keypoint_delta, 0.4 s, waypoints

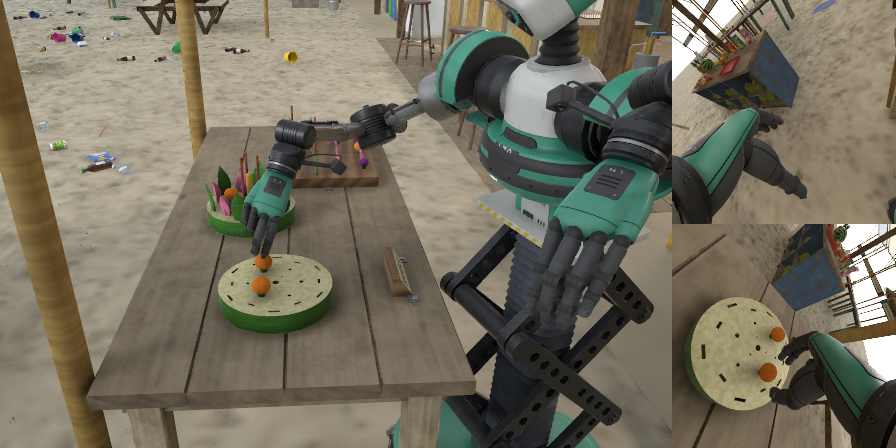R -139 540 983, -30 95 7, -16 2 -99, 44, tips 14 17 124, 24 76 126, 7 76 125, -9 40 66, -21 39 60. L 247 331 511, 1 100 0, 74 0 67, 96, tips 15 12 123, 21 -106 124, 4 -106 125, -13 -107 122, -28 -104 102. Base. Camera 612, 0 45 89, 100 0 0

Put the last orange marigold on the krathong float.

R521449550479500476513499484t500500500i500500500m500500500r500500499l500500499 L500500500 B500500500
